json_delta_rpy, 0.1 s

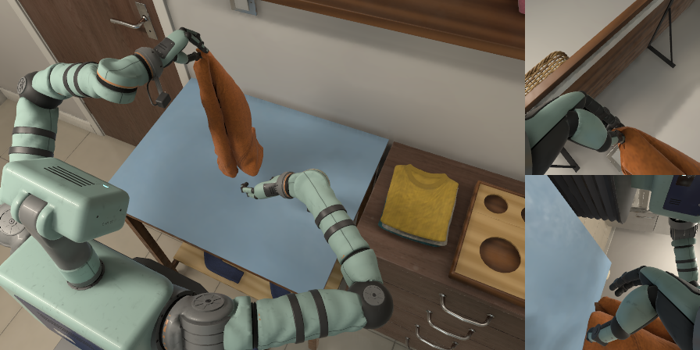R 477 -117 167, 54 54 -64, -71 71 0, 62, tips 13 2 105, 18 77 106, 3 76 105. L 541 19 523, 68 -18 -71, -69 18 -70, 0, tips 12 -31 104, 18 -42 105, 4 -40 105. Base. Camera -14 -481 1125, 45 32 -83, 46 -88 -10

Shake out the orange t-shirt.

{"right": {"position": {"x": 2.3, "y": 2.7, "z": -0.4}, "grip": 0.76}}
